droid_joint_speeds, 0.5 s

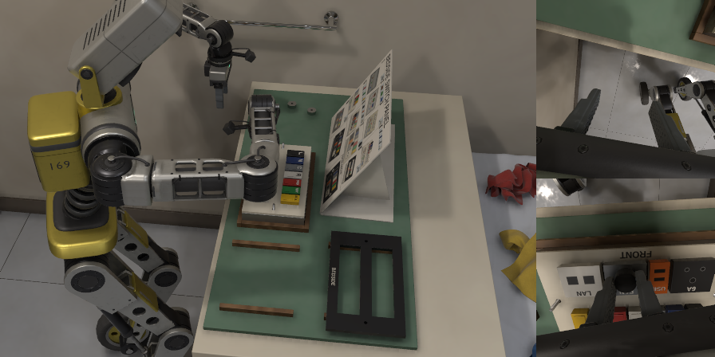R joints 88 14 -95 93 88 -85 89, 417 3 90, 0 0 -100, 17 99 0, 26. L joints 109 71 -112 120 -86 84 28, 368 300 130, 0 0 -100, -34 -94 0, 65. Torso joints 401. Base. Camera 99 -1337 1311, 18 72 -67, 97 -24 1

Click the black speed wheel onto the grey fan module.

[0.06, 0.01, 0.01, 0.03, 0.05, -0.02, 0.02, 1.00, -0.01, 0.01, -0.01, 0.02, -0.02, -0.02, 0.01, 0.41, 0.008, 0.000, 0.000, 0.000]
